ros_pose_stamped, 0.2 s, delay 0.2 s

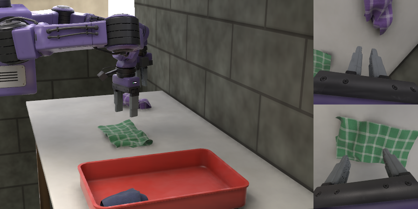R 432 -51 101, -1 -1 -100, -36 93 0, 74. L 574 226 126, 7 0 -100, 97 25 7, 20. Base. Camera 27 -1511 550, 32 91 -27, 94 -33 1
right_pose: {position: {x: 0.4318, y: -0.0507, z: 0.1014}, orientation: {x: 0.186, y: -0.983, z: 0.002, w: 0.005}}
right_gripper: {position: 0.0737}
left_pose: {position: {x: 0.5745, y: 0.2262, z: 0.1261}, orientation: {x: 0.614, y: 0.789, z: 0.020, w: 0.027}}
left_gripper: {position: 0.0199}
base: {forward: 0.0000, left: 0.0000, turn_left: 0.000}

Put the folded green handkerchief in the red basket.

right_pose: {position: {x: 0.4297, y: -0.0242, z: 0.0519}, orientation: {x: 0.014, y: -1.000, z: 0.002, w: 0.002}}
left_pose: {position: {x: 0.6098, y: 0.2617, z: 0.1223}, orientation: {x: 0.587, y: 0.808, z: 0.030, w: 0.040}}
